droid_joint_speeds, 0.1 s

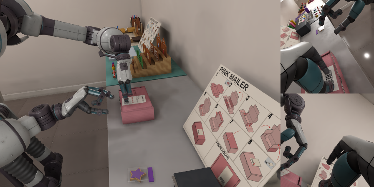R joints -12 40 -22 142 100 44 -86, 464 -195 138, 90 0 -44, 44 -1 90, 31, tips 21 23 153, 22 93 155, 9 55 93. L joints 81 37 -76 115 75 -63 -12, 547 -49 89, -1 6 -100, -9 99 6, 12, tips 22 -35 153, 23 -81 155, 9 -54 93. Torso joints 514. Base. Camera 518 -1003 571, 10 89 -45, 99 -15 -9

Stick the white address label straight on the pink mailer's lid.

[0.01, 0.00, 0.00, -0.01, 0.01, 0.00, 0.00, 0.74, 0.000, 0.000, 0.000, 0.000, 0.000, 0.000, 0.000, 0.000, 0.000, -0.08, 0.01, -0.03, -0.09, -0.03, 0.07, -0.11, 0.90, 0.000, 0.000, 0.000, 0.000, 0.000, 0.000, 0.000, 0.000, 0.000, 0.001, 0.000, 0.000, 0.00]
